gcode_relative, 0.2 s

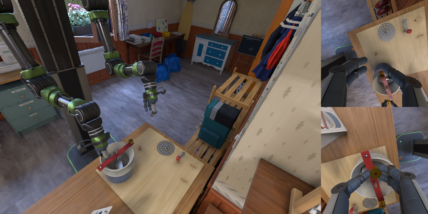R 621 -117 1011, -7 1 -100, -99 7 7, 16, tips 0 -16 144, 12 17 146, -12 16 146. L 616 181 1113, -5 2 -100, 94 -33 -5, 32, tips 0 25 145, 12 -24 147, -12 -24 146. Base. Camera 1083 -253 1654, -53 58 -62, 70 71 7

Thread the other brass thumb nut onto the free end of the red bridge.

T1 G91 G1 X8.5 Y-15.3 Z-8.2 A0.1 B0.0 C-1.2 S0.6
T2 G91 G1 X0.4 Y-0.2 Z0.0 A0.0 B0.0 C0.0 S32.2
